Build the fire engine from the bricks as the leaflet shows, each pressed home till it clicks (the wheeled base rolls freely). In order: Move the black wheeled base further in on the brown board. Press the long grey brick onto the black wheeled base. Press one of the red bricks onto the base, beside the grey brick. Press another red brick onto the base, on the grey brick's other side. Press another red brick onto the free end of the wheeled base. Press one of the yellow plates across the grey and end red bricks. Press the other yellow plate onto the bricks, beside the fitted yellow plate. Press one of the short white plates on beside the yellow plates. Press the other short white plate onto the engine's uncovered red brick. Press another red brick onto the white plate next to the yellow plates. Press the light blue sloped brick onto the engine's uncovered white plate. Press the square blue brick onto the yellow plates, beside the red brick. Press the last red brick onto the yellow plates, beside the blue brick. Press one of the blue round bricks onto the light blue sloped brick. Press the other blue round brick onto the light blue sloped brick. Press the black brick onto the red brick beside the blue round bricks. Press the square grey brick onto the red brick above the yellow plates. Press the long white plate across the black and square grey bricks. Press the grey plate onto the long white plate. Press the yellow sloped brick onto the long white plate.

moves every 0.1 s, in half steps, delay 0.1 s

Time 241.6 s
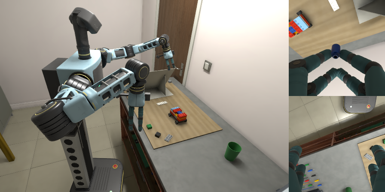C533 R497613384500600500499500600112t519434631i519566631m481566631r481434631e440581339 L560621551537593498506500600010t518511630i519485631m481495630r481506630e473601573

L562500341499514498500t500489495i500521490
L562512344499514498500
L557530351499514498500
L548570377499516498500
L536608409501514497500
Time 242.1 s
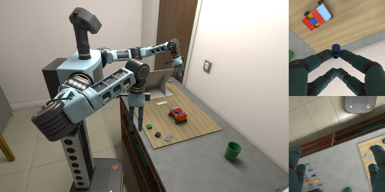C533 R497613384500600500499500600112t519434631i519566631m481566631r481434631e440581339 L573622520537593494515500599010t518511630i519485631m481495630r481506630e488600553

L519642446501514497500
L509660477499514498500
L501670494499514498500
L498670504499514498500
L496658505500514500500
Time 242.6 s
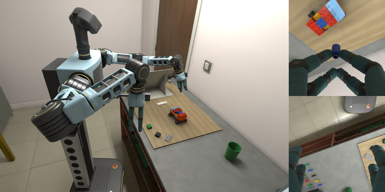C533 R497613384500600500499500600112t519434631i519566631m481566631r481434631e440581339 L578647507536593491525500597010t518511630i519485631m481495630r481506630e490609546

L496640505500514500500
L496614505500512500500
L496588505499510498500
L496556505
hold
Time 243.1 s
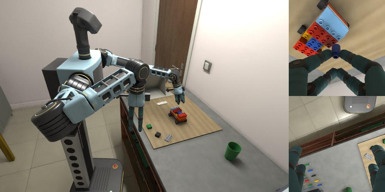C533 R497613384500600500499500600112t519434631i519566631m481566631r481434631e440581339 L578674507535593488533500594010t518511630i519485631m481495630r481506630e487619543

hold
hold
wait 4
L498498504
hold
L498498504
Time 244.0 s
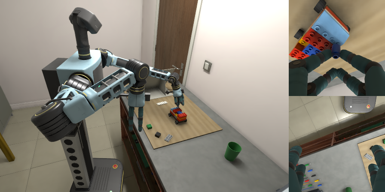C533 R497613384500600500499500600112t519434631i519566631m481566631r481434631e440581339 L578678507535593487535500594010t518511630i519485631m481495630r481506630e487621543

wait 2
L501504504498500501500
L503510505
L503512505t500489496i500521490
L502510503
L501506502
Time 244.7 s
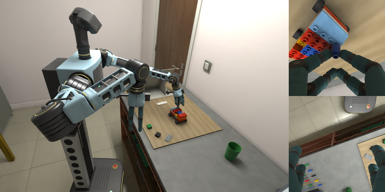C533 R497613384500600500499500600112t519434631i519566631m481566631r481434631e440581339 L579679508535593486535501594010t518511630i519485631m481495630r481506630e487621542

L499504503
L498504501
L497504502
hold
hold
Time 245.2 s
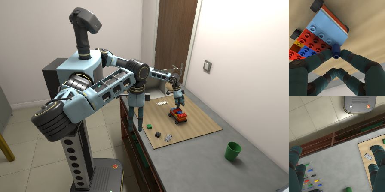C533 R497613384500600500499500600112t519434631i519566631m481566631r481434631e440581339 L579680508535593486535501594010t518512631i519486630m481495630r481506630e488621541

L496496501503500498500
L493492497508500497500
hold
L496496498
L498500501
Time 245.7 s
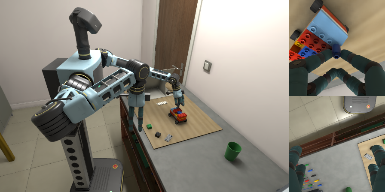C533 R497613384500600500499500600112t519434631i519566631m481566631r481434631e440581339 L579679508536593489535498594010t518512631i519486630m481495630r481506630e487621542

L498504501t500490496i500517492m500514492r500486493
L498504501t500494498i500511495m500508496r500492496
L498504501t500495499i500509497m500507497r500494498
Lt500495498r500494497
Lm500507497
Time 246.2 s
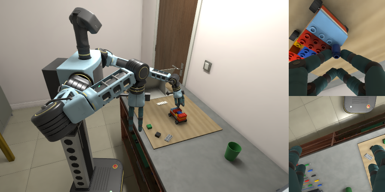C533 R497613384500600500499500600112t519434631i519566631m481566631r481434631e440581339 L579680508536593489535497594011t518512631i519486630m481495630r481506630e488621541

hold
hold
L496496501502500496500
L496490501504500495500
L496492501
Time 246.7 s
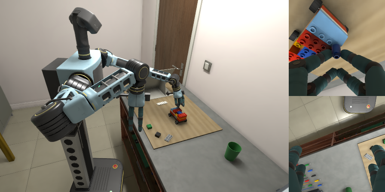C533 R497613384500600500499500600112t519434631i519566631m481566631r481434631e440581339 L579680508536593489535497594011t518513631i519486630m481494630r481506630e488621541

L498496501503500498500
L498500501
L500504500
L498504501
L498504501
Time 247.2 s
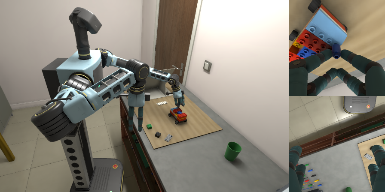C533 R497613384500600500499500600112t519434631i519566631m481566631r481434631e440581339 L579679508538592492535494594011t518513631i519485630m481494630r481506630e487621541

hold
Lt500493498i500511496m500508496r500492497
Lt500492497i500512495m500510495r500490495
Lt500491497i500514494m500512494r500488495
Lt500489496i500516493m500514493r500486493
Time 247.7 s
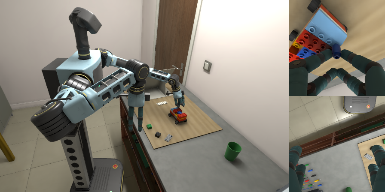C533 R497613384500600500499500600112t519434631i519566631m481566631r481434631e440581339 L579680507538592492535494594011t518513631i519486630m481495630r481506630e488621541

Lt500488495i500517492m500515492r500485492
Lt500487494i500519491m500517490r500483491
L494496502501500497500
L493492500502500496500t500487495m500517491
L493494500
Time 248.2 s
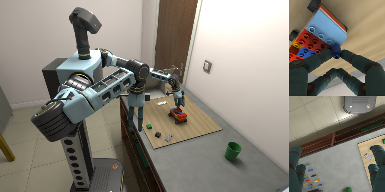C533 R497613384500600500499500600112t519434631i519566631m481566631r481434631e440581339 L579680507538592492535494594010t518512631i519486630m481495630r481506630e487621541

L496498501t500491497i500513495m500511495r500489495
L497502499t500494498i500508497m500506497r500494497
L500502500
L500504500m500507497
hold
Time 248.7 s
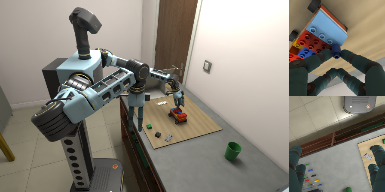C533 R497613384500600500499500600112t519434631i519566631m481566631r481434631e440581339 L579680507539592493535493594011t518513631i519486630m481494630r481506630e487621542

L497504502
Li500510497r500492497
Lt500492497i500512495m500510495r500490495
Lt500491497i500514495m500512494r500488495
Lt500490496i500516493m500514493r500487493
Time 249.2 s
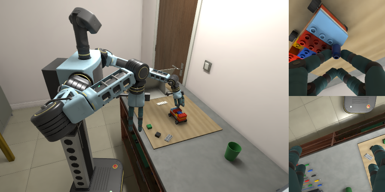C533 R497613384500600500499500600112t519434631i519566631m481566631r481434631e440581339 L579680507539592493535493594011t518512631i519485630m481494630r481506630e487621542

Lt500489495i500518492m500515491r500485492
L498500504t500488495i500520491m500517491r500483491
L499496506494500502500
L498492508488500503500r500484491
L498494508486500504500t501490496i500517493m500514493r500486493
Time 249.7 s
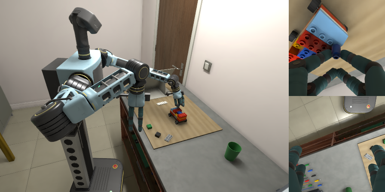C533 R497613384500600500499500600112t519434631i519566631m481566631r481434631e440581339 L579680507539592492535493594010t518512631i519486630m481495630r481506630e487621542

L499496506t501494498i500511496m500508496r500492496
L498500501496500501500t500495499i500509497m500507497r500494497
L499502498
L497504499
Lt500494498
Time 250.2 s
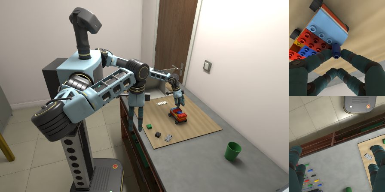C533 R497613384500600500499500600112t519434631i519566631m481566631r481434631e440581339 L579680508537592487535499594011t519512631i519485630m481494630r481506630e487621542

hold
hold
hold
Lt500493497i500510496m500508496r500492496
L498502501t500492497i500512495m500510495r500490496
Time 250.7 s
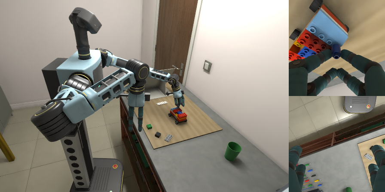C533 R497613384500600500499500600112t519434631i519566631m481566631r481434631e440581339 L579680508538592487535499594011t518512632i519485630m481494630r481506630e487622542

Lt500491496i500514494m500512494r500488494
L498502501502500499500t500489496i500517493m500515493r500486493
L498506501504500499500t500488495i500519492m500516491r500484492
L499508498506500498500i500520491m500517491r500483491
L500512500
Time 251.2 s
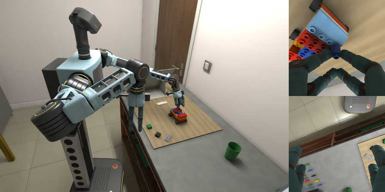C533 R497613384500600500499500600112t519434631i519566631m481566631r481434631e440581339 L579680508538592488535498594010t518512631i519486630m481495630r481506630e487622542

L500512500
hold
hold
L499504503
L497500502
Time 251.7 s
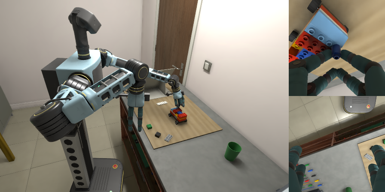C533 R497613384500600500499500600112t519434631i519566631m481566631r481434631e440581339 L579681507538592490535496594009t518512631i519486630m481495630r481506630e487622540

L497498502
hold
hold
hold
L497498502t500491496i499514494m500513493r500487494
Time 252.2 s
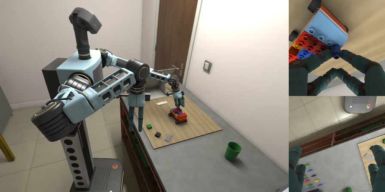C533 R497613384500600500499500600112t519434631i519566631m481566631r481434631e440581339 L579681507538592490535496594009t518512631i519486630m481495630r481506630e487622541

L498496501t500497499i500505498m500504498r500496498
L498494501t500501500i500499500m500499500r500501500
L498490501t500503500i500497500m500497500r500503500
L497480502t500505500i500495500m500495500r500505500
L497464502500502500500t500516499i500483500m500481500r500518500
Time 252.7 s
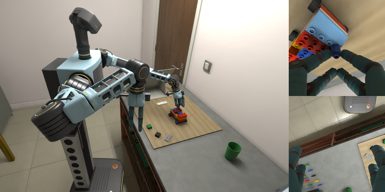C533 R497613384500600500499500600112t519434631i519566631m481566631r481434631e440581339 L579681507538592490535496594014t518514631i519484630m481493631r481508630e487621541

L497438502497510502500t500513500i500486501r500517501
L497412502493520504500t500509500i500492501r500515501
L498382504494534506500t500502500i500500501m500492500
L499358503496546505500i500502500
L499342503501554504500
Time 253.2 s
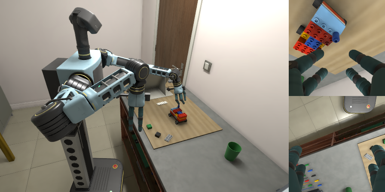C533 R497613384500600500499500600112t519434631i519566631m481566631r481434631e440581339 L579671507536592486540498592040t518527631i519471631m481476631r481524631e488617544

L497334502502556503500
L491330501502558503500
L481332503502558503500
L451348509502558503500
L416372518504558502500
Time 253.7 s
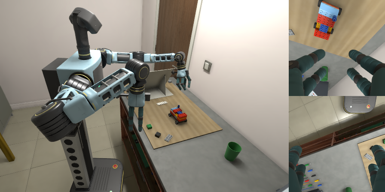C533 R497613384500600500499500600112t519434631i519566631m481566631r481434631e440581339 L579637508525593474572500569038t518527631i519473631m481473631r481527631e492601542

L381412526504558502500
L355448534504558502500
L340478537505558504500
L332494537505558504500
L330500536505558504500e423514604
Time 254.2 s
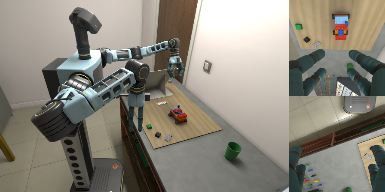C533 R497613384500600500499500600112t519434631i519566631m481566631r481434631e440581339 L561620511515594469592499540038t518527631i519473631m481473631r481527631e486599557

L329504535505558504500
L327504533506560506500
L327504533506560506500
L330502536505560504500
L332504544505558504500
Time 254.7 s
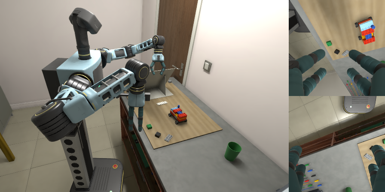C533 R497613384500600500499500600112t519434631i519566631m481566631r481434631e440581339 L525619518502595470600498498038t518527631i519473631m481473631r481527631e470602576

L343504564505558504500
L355504585505558504500
L377502611504558502500
L399502630504558502500
L419502645506558501500
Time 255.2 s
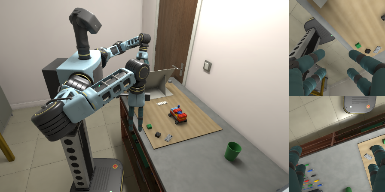C533 R497613384500600500499500600112t519434631i519566631m481566631r481434631e440581339 L496619531490596475592499460038t518527631i519473631m481473631r481527631e447598589

L432502654506558501500
L437500657506558498500
L438500659506558498500
L438500659506558498500e402442483
L436502660505558497500e410430473
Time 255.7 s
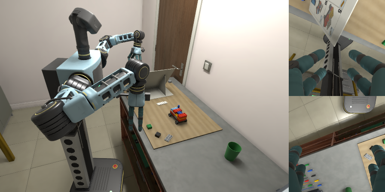C533 R497613384500600500499500600112t519434631i519566631m481566631r481434631e440581339 L482619560483597482570499428038t518527631i519473631m481473631r481527631e421588591

L439504661505558497500e424412464
L439510658505558497500e438404457
L444532650507560496500e457420461
L450562634507560496500
L461600600507560496500
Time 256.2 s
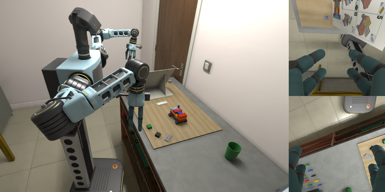C533 R497613384500600500499500600112t519434631i519566631m481566631r481434631e440581339 L471621591480597490537498407038t518527631i519473631m481473631r481527631e407574585

L472634567505558497500
L483656535505558497500
L490666514504558495500
L493670504503558493500
L494670499503558493500
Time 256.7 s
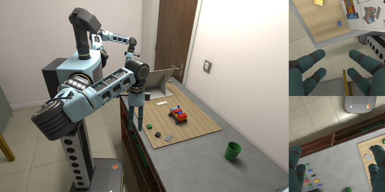C533 R497613385500600500499500600112t519434631i519566631m481566631r481434631e440581339 L467646605481598499499499400038t518527631i519473631m481473631r481527631e406574585

L495670496501558494500
L495668496501560494500
L495654496499560496500
L495636496498558494500
L495610496498550494500
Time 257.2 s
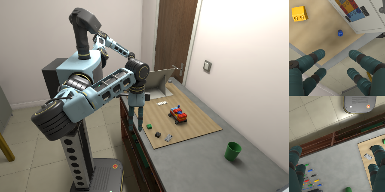C533 R497613384500600500499500600112t519434631i519566631m481566631r481434631e440581339 L467678605485599506460499408038t518527631i519473631m481473631r481527631e413580589

L493584497499540496500
L493552497501528497500
hold
L497510499
hold
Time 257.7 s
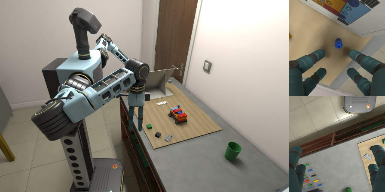C533 R497613385500600500499500600112t519434631i519566631m481566631r481434631e440581339 L466693605488599508439499421038t518527631i519473631m481473631r481527631e418586591

hold
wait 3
L498498497
L499500496
hold
hold
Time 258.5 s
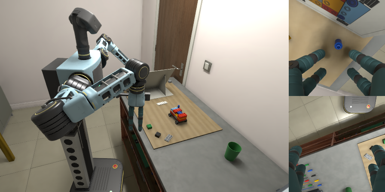C533 R497613384500600500499500600112t519434631i519566631m481566631r481434631e440581339 L466694605489599509437500422038t518527631i519473631m481473631r481527631e419586591

hold
hold
L496516498t500495500i500505500m500504500r500495500
L497532495499498498500
L497538495t500495500i500505500m500504500r500494500
L498532497t500496500i500505500m500504500r500496500
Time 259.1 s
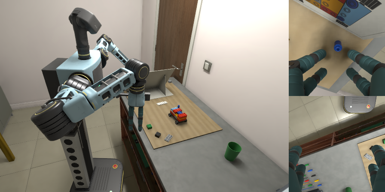C533 R497613384500600500499500600112t519434631i519566631m481566631r481434631e440581339 L466696604489599509437500422032t518524631i519476631m481475631r481524631e420587591

L496520498t500499500i500501500m500501500
Lt500494498i500509497m500509498r500491497
Lt500499500i500501500m500502500r500499500
Lt500495499i500507498m500507498r500493498
Lt500502501i500498501m500498501r500502501
